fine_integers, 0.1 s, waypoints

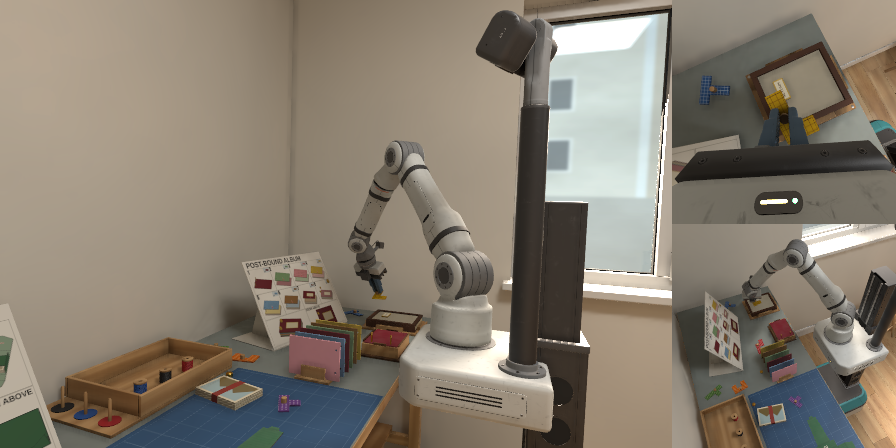R 407 -464 948, -18 -51 -84, -94 34 0, 12. Camera -40 1089 1277, 37 -93 -6, -93 -37 3
40672,-46355,94821,15198,-21569,4489,1177

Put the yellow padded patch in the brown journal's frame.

41512,-48904,89549,15509,-21315,4648,0
